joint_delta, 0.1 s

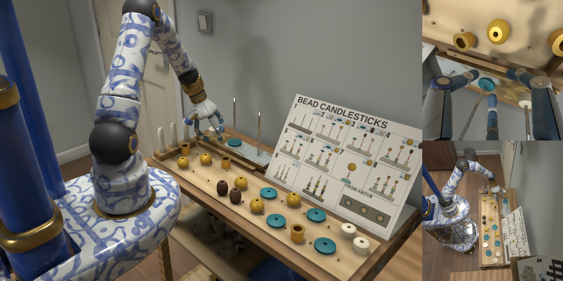R joints -32 35 -5 107 -29 36 -20, 522 150 93, 25 -24 -94, 35 93 -15, 56, tips 0 -36 146, 32 18 147, -31 18 146. Torso joints 502. Base. Camera -252 -702 688, 58 66 -47, 74 -67 -4

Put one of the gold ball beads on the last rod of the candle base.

R601467577535598502407499t500500500i500500501m500500500 B500500500
